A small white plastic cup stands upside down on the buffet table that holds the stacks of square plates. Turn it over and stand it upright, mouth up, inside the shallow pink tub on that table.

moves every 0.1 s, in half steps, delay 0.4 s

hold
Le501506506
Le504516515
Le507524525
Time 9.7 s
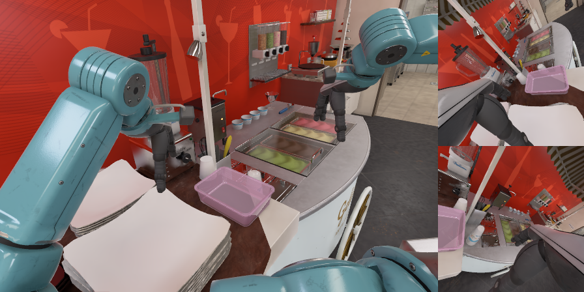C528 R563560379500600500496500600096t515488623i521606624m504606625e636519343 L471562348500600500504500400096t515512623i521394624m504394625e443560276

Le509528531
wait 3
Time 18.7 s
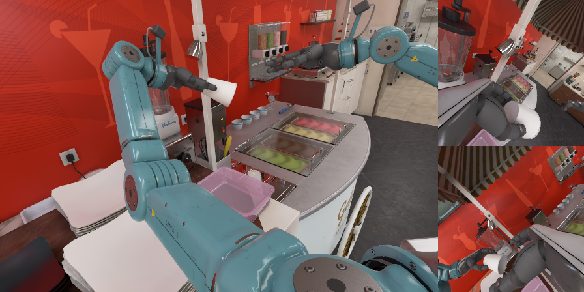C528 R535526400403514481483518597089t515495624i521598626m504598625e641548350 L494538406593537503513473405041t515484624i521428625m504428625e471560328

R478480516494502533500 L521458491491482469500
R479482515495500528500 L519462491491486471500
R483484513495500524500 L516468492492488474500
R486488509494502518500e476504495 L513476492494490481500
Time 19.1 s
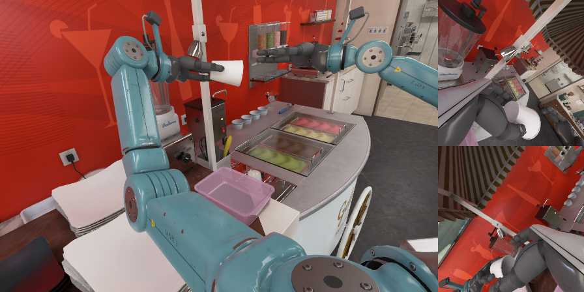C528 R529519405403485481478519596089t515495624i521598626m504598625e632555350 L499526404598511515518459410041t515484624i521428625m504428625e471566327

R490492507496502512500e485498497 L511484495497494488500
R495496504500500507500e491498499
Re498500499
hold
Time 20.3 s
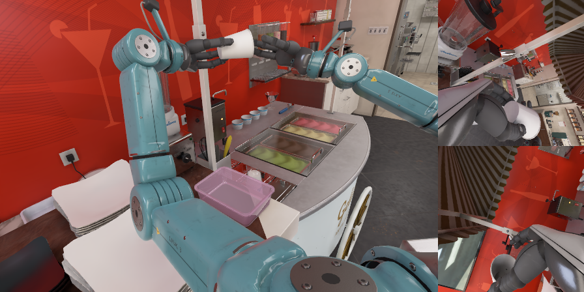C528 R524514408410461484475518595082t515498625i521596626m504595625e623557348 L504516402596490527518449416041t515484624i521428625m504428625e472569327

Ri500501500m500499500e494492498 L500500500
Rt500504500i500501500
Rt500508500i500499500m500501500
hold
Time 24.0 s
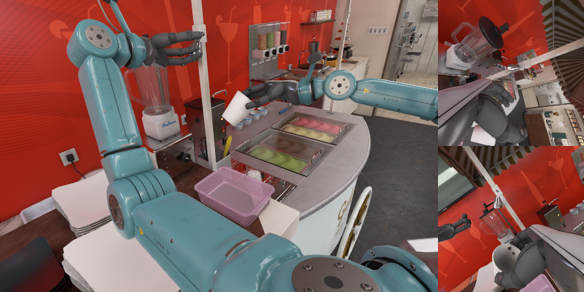C528 R514551397409531472472506596051t515512624i521578625m504577625e625548349 L487511397596490527518449416056t515489624i521418625m504418625e466562323

R487558483515494466500
R487558483515494466500
R487562483515494466500
R487564483516494467500e461510489 Le500500500
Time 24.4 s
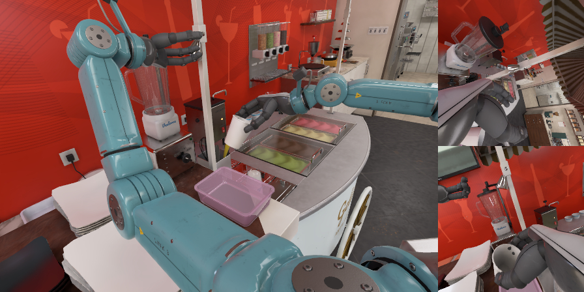C528 R513563394420553472469503595051t515512624i521578625m504577625e622545348 L487511397596490527518449416056t515489624i521418625m504418625e466562323

R488564486515494469500e462518487
R489562487512494474500e461522489
R491556489511496478500t501506500e471522489
R493542493508498486500e479520492
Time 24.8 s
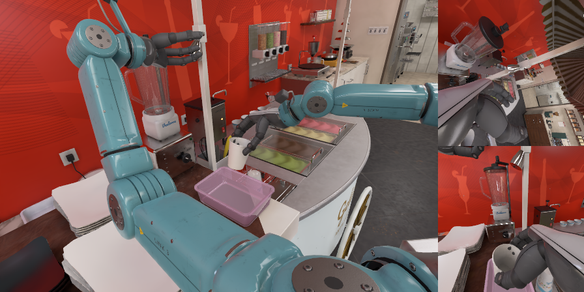C528 R510579390440576477464500593051t515512624i521578625m504577625e613544346 L487511397596490527518449416056t515489624i521418625m504418625e466562323

R497528498e491516496
R500514497500500497500e497510498
hold
hold
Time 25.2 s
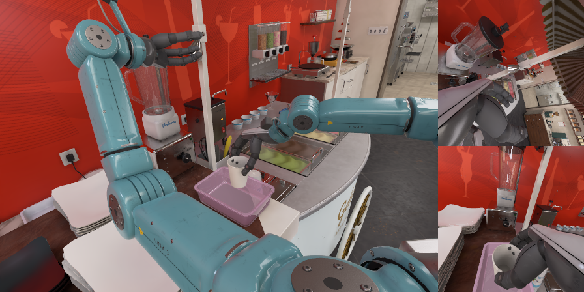C528 R509591388453586481462500592051t516512624i521578625m504577625e608548344 L487511397596490527518449416056t515489624i521418625m504418625e466562324

hold
R499510502
R500522500
R500536500
R502546501e504534498
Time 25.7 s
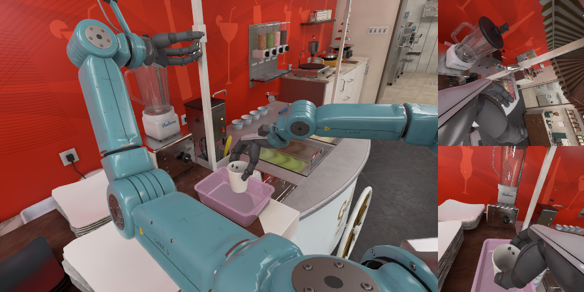C528 R509593388455587481461500592052t516512624i521578625m504577625e606550343 L487511397596490527518449416056t515489624i521418625m504418625e466562323

R502550501e502542497
R502548501
R500540500
R501532498
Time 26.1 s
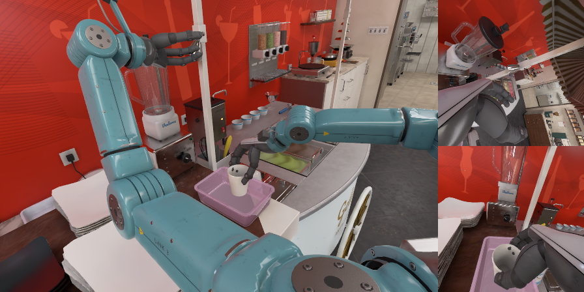C528 R509598388455587481462500592052t516512624i521578625m504577625e606552343 L487511397596490527518449416056t515489624i521418625m504418625e466562323

R500524500
R500516500
hold
hold
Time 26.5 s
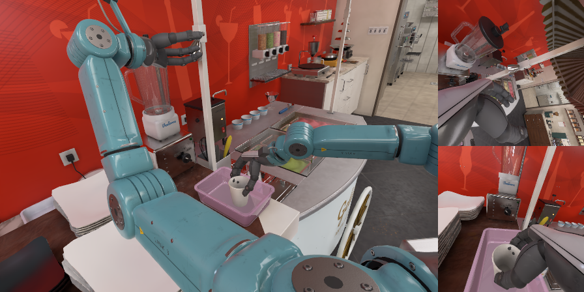C528 R509608388455587481461500592052t516512624i521578625m504577625e606560342 L487511397596490527518449416056t515489624i521418625m504418625e466562323

R500502500
hold
Rt500505500i499497500
Rt500502500i500499500m500499500
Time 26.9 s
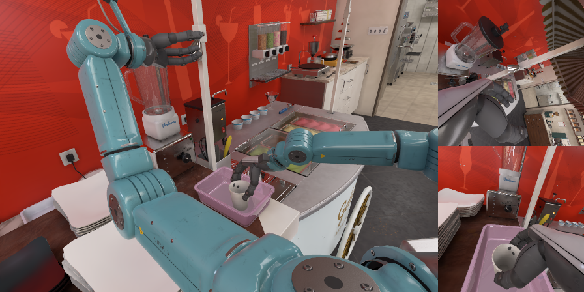C528 R509611388455587481462500592052t516512624i521579625m504577625e605561342 L487511397596490527518449416056t515489624i521418625m504418625e466562323

Rt500499500i500501500m500501500
Rt500499500i500501500m500502500
Rt500498500i500502500m500502500
Rt500497500i500503500m500503500
Rt500494500i500507500m500507500
Rt499490500i500511500m500512500
Rt499493500m500511500
hold
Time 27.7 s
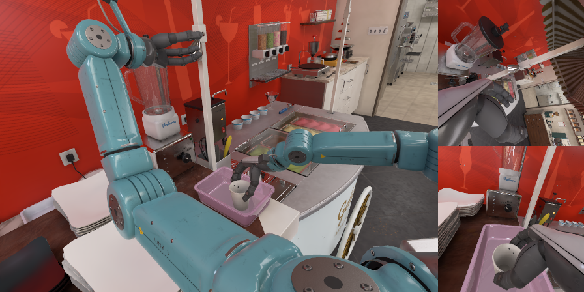C528 R509611388455587481462500592054t516510624i521580625m504579625e605562342 L487511397596490527518449416056t515489624i521418625m504418625e466562323

hold
hold
R500498500
R500484500
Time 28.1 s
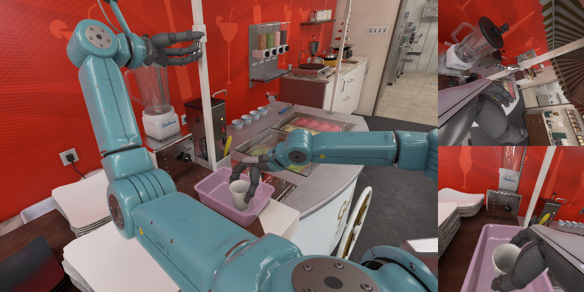C528 R509611388455587481462500592075t516501624i522591626m504591625e605562342 L487511397596490527518449416056t515489624i521418625m504418625e466562323

R500466500
R500438500
R502420501
R502418501
R500428500
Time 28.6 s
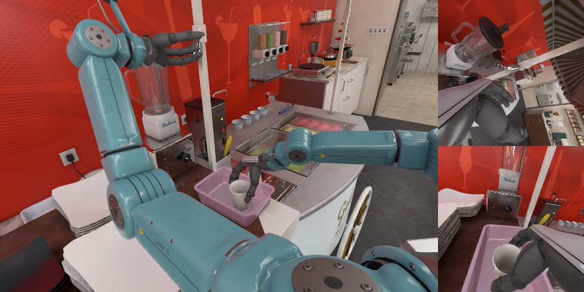C528 R509610388455587481462500592077t515501624i522592626m504592625e606561342 L487511397596490527518449416056t515489624i521418625m504418625e466562323

R498446499
R498464499
R500482500
hold
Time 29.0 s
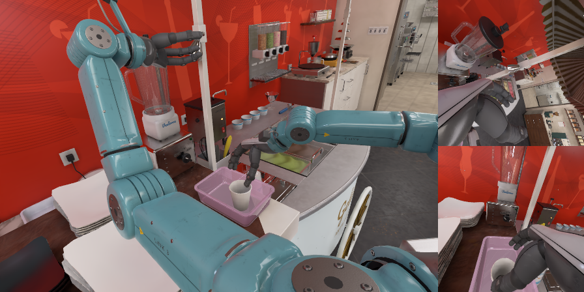C528 R509595388455587481462500592077t515501624i522592626m504593625e607553343 L487511397596490527518449416056t515489624i521418625m504418625e466562323

hold
hold
hold
hold
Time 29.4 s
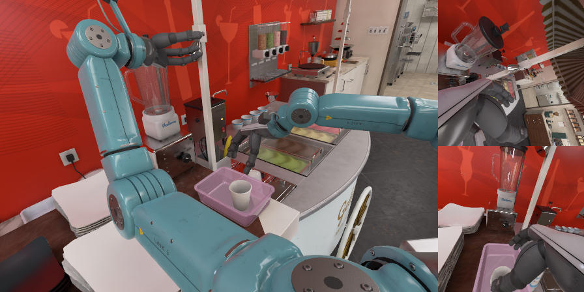C528 R509586388455587481462500592077t515501624i522592626m504593625e607548343 L487511397596490527518449416056t515489624i521418625m504418625e466562323

hold
hold
hold
hold
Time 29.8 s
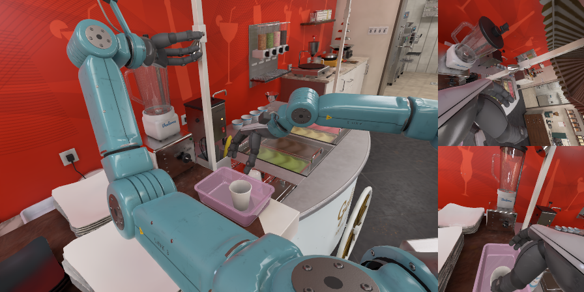C528 R509586388455587481462500592077t515501624i522592626m504593625e607548343 L487511397596490527518449416056t515489624i521418625m504418625e466562323

hold
hold
hold
hold
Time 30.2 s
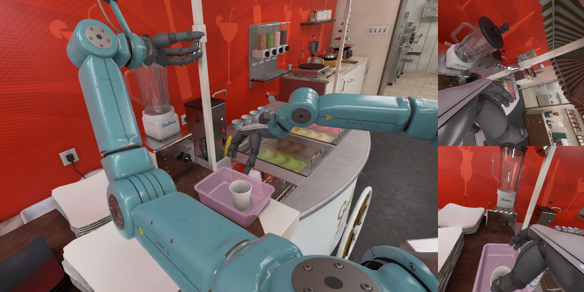C528 R509586388455587481462500592077t515501624i522592626m504593625e607548343 L487511397596490527518449416056t515489624i521418625m504418625e466562323

done
